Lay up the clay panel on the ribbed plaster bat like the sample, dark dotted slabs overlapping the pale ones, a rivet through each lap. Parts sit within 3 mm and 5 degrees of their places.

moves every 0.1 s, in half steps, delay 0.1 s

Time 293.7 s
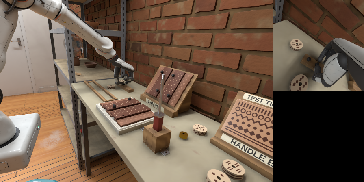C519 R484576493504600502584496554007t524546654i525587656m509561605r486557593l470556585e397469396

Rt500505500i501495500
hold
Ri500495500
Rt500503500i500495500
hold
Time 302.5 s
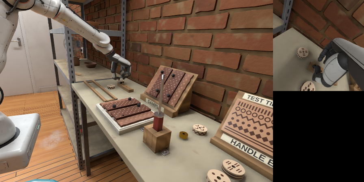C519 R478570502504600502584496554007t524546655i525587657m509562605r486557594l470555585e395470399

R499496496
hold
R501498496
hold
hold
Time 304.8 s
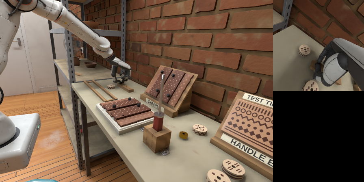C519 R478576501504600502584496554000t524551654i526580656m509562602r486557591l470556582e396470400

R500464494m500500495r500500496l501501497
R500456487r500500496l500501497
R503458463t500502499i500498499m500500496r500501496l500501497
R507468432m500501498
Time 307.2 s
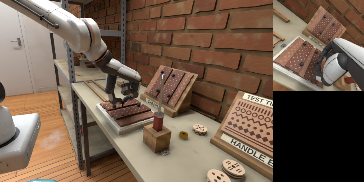C519 R492562385504600503584494554000t524551655i526580657m509563592r486560582l469559575e369460366

R502520480
hold
Rt501503499i500497499m500500501
R498500501m500499502r500499501l501499501
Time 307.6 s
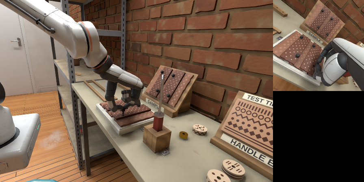C519 R492565381504600503584495554000t524551655i526580657m509563592r486560582l469559575e371460366

Rm500499503r500499502l501499502
R501502502m500499503r500499503
R501504504l501499502
R501506502
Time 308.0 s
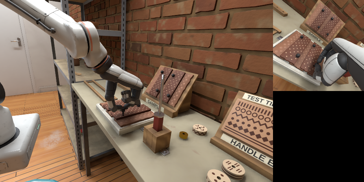C519 R492566381504600502584496554000t524551655i526580657m509562595r486559585l469558577e372460366

R500510500
R500510500
R500510500
R500510500
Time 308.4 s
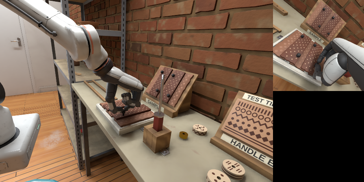C519 R492568381504600502584496554000t524551655i526580657m509562595r486559585l470557577e373460366

R498510501
R498510501
R497508499
R499506498
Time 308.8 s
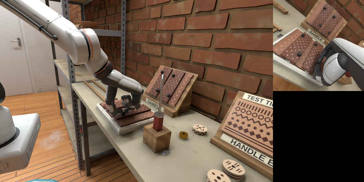C519 R492571381504600502584496554000t524551655i526580657m509562595r486559585l470557577e374460366

hold
R500498500
R498498501
hold
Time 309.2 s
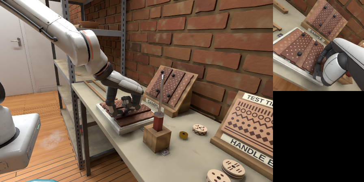C519 R492570381504600502584496554000t525551655i526580657m509562595r486559585l470557577e374460366

hold
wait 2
Rt500502499
R500502500t500501500i500499500
Rt500499500i500501500
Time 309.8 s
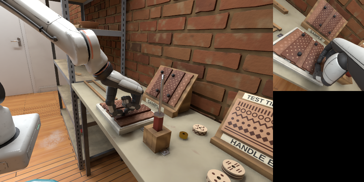C519 R492571381504600502584496554000t524551655i526580657m509562595r486559585l470557577e374460366

R499498498
R497486499t500498500i500502500
R497472497t500497500i499504500
R490450489t500492500i499509500m500500503r500500503l500499502
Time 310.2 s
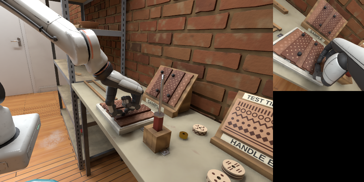C519 R492569381504600502584496554001t524549655i526581657m509562595r486559585l470557577e372460366

R479430475t499487502i498514500r500498505l500499505
R465420459t499484501i498516499m500500503r500497505l500499506
R455422447t496484510i497517508m499500507r500498504l501499503
R455428447t497486517i497517519r500500503l501500502
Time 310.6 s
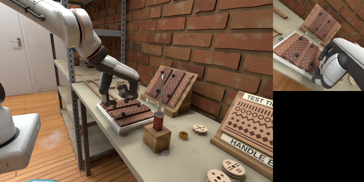C519 R487555375505600503584495554024t523535656i524597657m509562599r486556591l469556583e360461368

R461438452t499489518i498511519m500500505l501500501
R472456465t502493511i500505511m500500502r500501502
R482472478t501497504i501501503l500500501
R492486488i500501501
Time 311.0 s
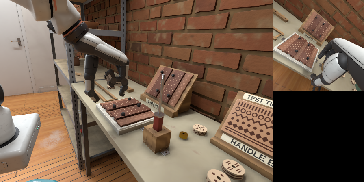C519 R479543366505600503584494554045t522520676i521612677m509562605r486557593l470555584e354462372

R497494497t501500500
Rt501499500
Rt499499500
hold
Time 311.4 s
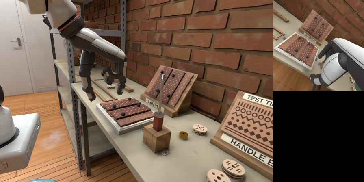C519 R479542365504600502584495554046t523520676i521613678m509562605r486557594l470555585e354462372

hold
R501500502
R501502502
hold
hold
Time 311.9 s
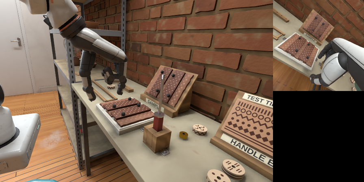C519 R479542365504600502584496554046t521520676i521613678m509562605r486557594l470555585e354462371

hold
hold
hold
hold
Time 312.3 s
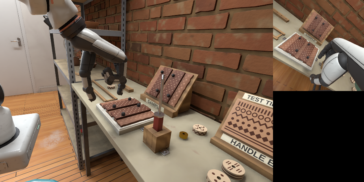C519 R479542365504600502584496554046t521520676i521613678m509562605r486557594l470555585e354462371

hold
hold
hold
hold
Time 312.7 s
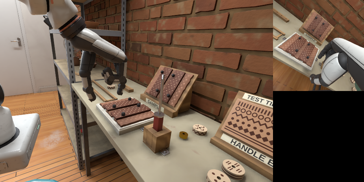C519 R479542365504600502584496554046t521520676i521613678m509562605r486557594l470555585e354462371

done
